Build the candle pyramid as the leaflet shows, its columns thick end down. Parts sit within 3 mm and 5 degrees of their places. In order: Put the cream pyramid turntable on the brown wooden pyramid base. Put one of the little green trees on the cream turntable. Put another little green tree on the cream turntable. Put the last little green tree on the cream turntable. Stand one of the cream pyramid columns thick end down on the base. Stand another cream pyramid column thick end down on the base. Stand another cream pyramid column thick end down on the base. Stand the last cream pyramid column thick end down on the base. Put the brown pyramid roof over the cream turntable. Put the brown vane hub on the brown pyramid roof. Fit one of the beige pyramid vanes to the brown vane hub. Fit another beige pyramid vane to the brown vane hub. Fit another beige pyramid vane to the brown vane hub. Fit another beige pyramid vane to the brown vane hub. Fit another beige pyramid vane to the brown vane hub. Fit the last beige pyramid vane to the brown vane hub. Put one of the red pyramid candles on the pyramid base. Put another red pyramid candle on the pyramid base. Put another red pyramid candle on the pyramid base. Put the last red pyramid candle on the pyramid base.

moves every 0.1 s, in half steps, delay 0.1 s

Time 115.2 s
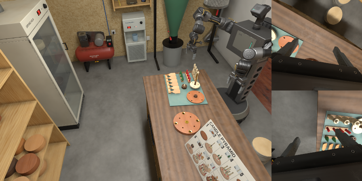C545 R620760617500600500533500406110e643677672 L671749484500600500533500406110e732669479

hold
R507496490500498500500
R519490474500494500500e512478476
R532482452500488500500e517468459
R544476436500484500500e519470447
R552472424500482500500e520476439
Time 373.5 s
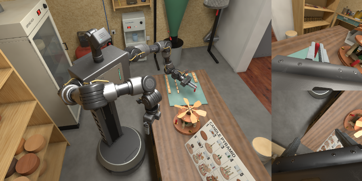C545 R505705381500600500549500587110e445625366 L611774511567522429427500431013e546701574

L481536374502568501500e527558429
L480536374502566501500e528564412
L480536378502564501500
L482534381500558500500
L483530381500548500500
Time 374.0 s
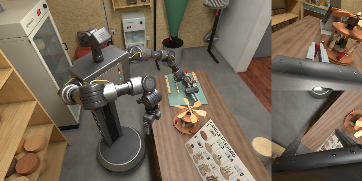C545 R505705381500600500549500587110e445624366 L606783480518522404402500481013e552717555

L485528384502536501500
L489518391502520501500
L491510405500508500500
L493504429
L495502450
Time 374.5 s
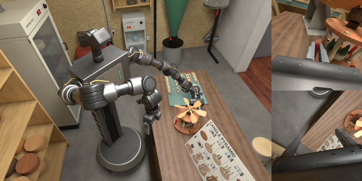C545 R505706381500600500549500587110e445625366 L603788453492522403400500508013e553730528

L499500477
L499500491
hold
hold
hold
hold
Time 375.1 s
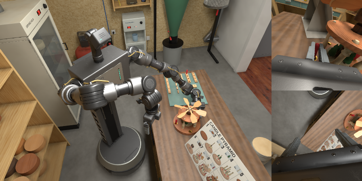C545 R505705381500600500549500587110e445625366 L602789446492522403400500508013e554730524

L497500501
L497502503
L497506501
L498508499
L499506497
hold
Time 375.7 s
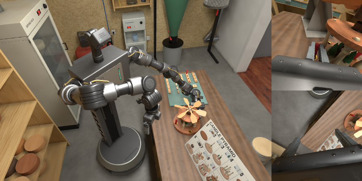C545 R505705381500600500549500587110e445625366 L602790446492522403400500508013e553731524

L502502501
hold
L500502500
hold
L498502499
L500504500
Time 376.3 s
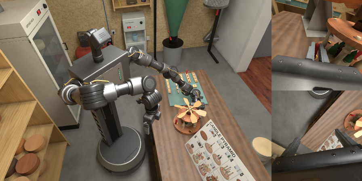C545 R505705381500600500549500587110e445625366 L602790447492522403400500508013e553732523

L500508500
L501510498
L500512500
L500510500
hold
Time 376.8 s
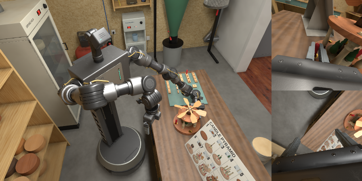C545 R504705381500600500549500587110e445625366 L602792447492522403400500508013e551734521

L500502500502500501511
hold
hold
hold
hold
